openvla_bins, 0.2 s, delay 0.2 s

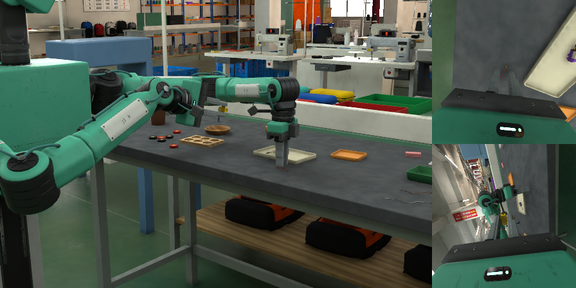R 12 -91 1428, 76 10 64, -19 98 7, 16. L 191 50 1598, 1 97 23, 53 -20 83, 20. Camera 458, -1 -97 -24

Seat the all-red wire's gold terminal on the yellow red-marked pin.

128 128 128 128 128 128 1 128 133 130 128 139 131 45
